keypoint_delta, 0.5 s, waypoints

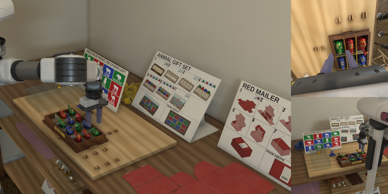R -169 817 1391, 0 100 0, -74 0 -68, 39. Base. Camera 913, 2 44 90, 100 -5 0

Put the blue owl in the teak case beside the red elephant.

R481495559466499518535500482 B500500500
